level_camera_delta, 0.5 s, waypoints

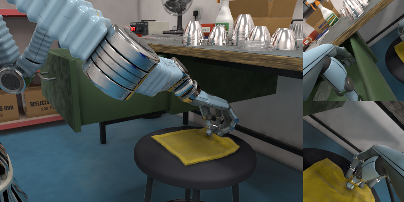R 187 307 770, -2 100 -1, 91 2 42, 2, tips 16 74 127, 25 92 127, 6 93 128, -11 91 122, -28 94 107. L -121 115 884, 0 100 0, -83 0 -56, 108, tips 16 -23 126, 25 -155 127, 7 -155 127, -11 -156 122, -28 -156 103. Camera 820, 0 27 96, 100 1 0

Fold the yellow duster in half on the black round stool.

R486478492501500498498t501511496i499500498m500503499r500501500l500501500 L500499500
